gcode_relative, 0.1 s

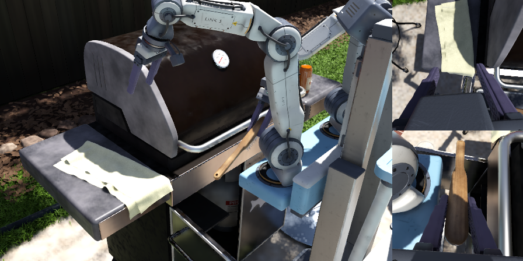R 410 139 1008, 0 56 -83, 100 0 0, 30. L 553 473 1234, 42 7 -90, 17 -99 1, 61. Camera -244 1031 1673, 62 -59 -52, -69 -72 0

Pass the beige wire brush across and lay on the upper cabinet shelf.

T1 G91 G1 X-0.2 Y-0.3 Z-8.1 A0.0 B0.0 C0.0 S19.6
T2 G91 G1 X0.0 Y0.0 Z-9.2
